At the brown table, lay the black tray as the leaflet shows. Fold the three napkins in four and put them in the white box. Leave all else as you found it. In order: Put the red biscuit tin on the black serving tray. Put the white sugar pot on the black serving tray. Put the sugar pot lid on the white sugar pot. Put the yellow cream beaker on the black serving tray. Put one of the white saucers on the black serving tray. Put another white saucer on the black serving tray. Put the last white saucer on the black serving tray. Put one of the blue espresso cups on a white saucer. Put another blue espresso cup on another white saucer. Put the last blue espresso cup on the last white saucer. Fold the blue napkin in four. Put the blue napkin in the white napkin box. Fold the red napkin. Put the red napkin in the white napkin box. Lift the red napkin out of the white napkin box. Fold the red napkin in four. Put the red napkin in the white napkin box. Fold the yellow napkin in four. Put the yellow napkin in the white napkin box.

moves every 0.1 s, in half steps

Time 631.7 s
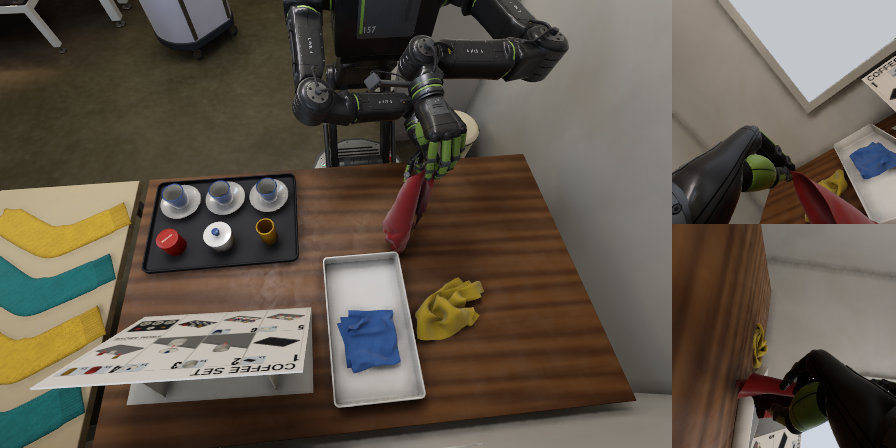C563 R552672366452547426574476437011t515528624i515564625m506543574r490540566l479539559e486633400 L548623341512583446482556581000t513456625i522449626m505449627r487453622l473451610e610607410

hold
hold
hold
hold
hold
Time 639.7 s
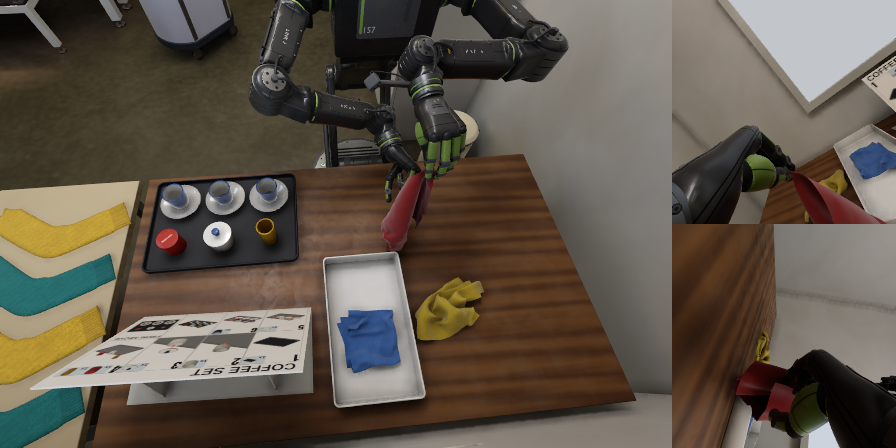C563 R542673355475548416591482462022t515521624i515573625m506543574r490540566l479539559e462624399 L548623341512583446482556581000t513456625i522449626m505449627r487453622l473451610e610607410

hold
hold
hold
hold
hold
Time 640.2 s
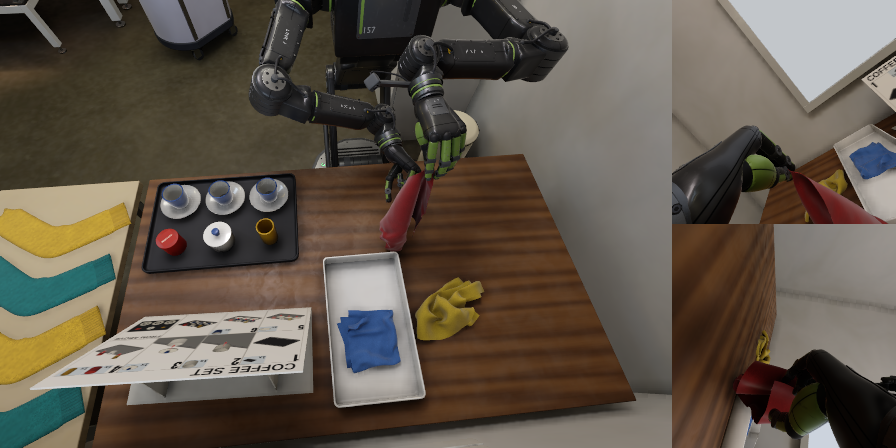C563 R542673355475548416591482462022t515521624i515573625m506543574r490540566l479539559e462624399 L548623341512583446482556581000t513456625i522449626m505449627r487453622l473451610e610607410

hold
hold
hold
hold
hold
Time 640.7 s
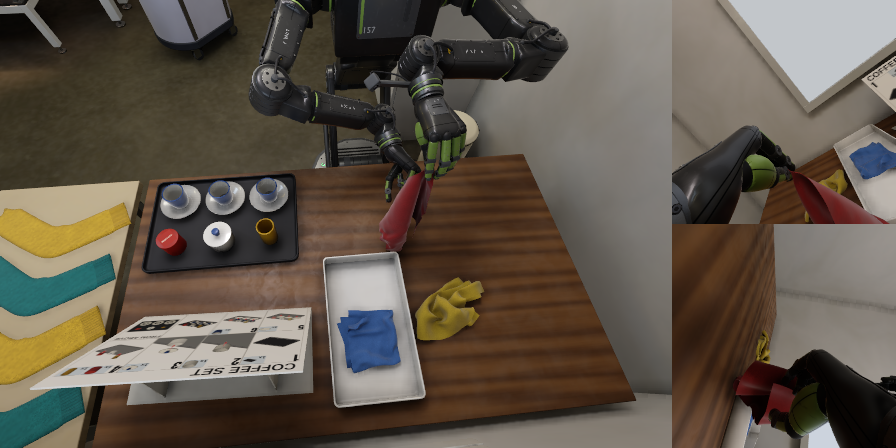C563 R542673355475548416591482463022t515521624i515573625m506543574r490540566l479539559e462624399 L548623341512583446482556581000t513456625i522449626m505449627r487453622l473451610e610607410

hold
hold
hold
hold
R501498502t500501500i500499500
Rt500504500i500497500
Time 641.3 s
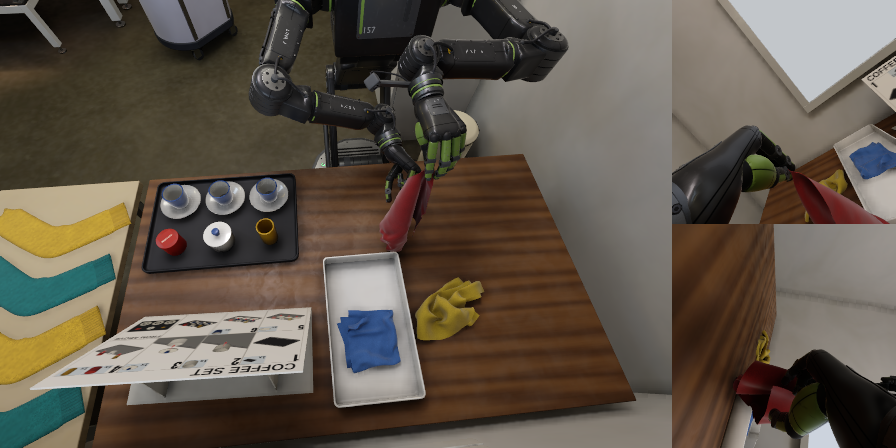C563 R542673355475548416591482463022t515522624i515573625m506543574r490540566l479539559e462624399 L548623341512583446482556581000t513456625i522449626m505449627r487453622l473451610e610607410

Rt500501500i500500501
R503498503i500499500
Rt501506499i501494499r500500499
R503496503t500504500i500494500r499500500
R503496503t500504500
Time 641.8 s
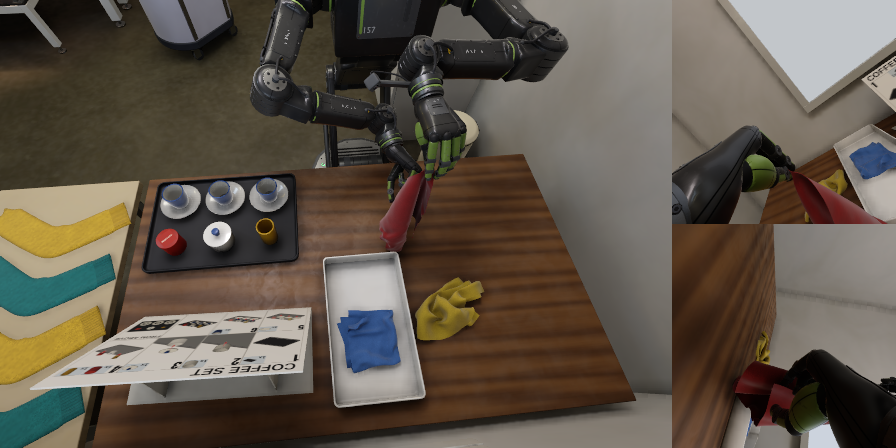C563 R543673355474548416591483462014t515527624i516568625m506543574r490540566l479539559e462624399 L548623341512583446482556581000t513456625i522449626m505449627r487453622l473451610e610607410

Rt500502500i500497500r500500501
R503498501i500497499
Rt500499500i500499500
Rt500502500i500497500r500500499
Rt501509498i501491498m500500498r500500497l501500498
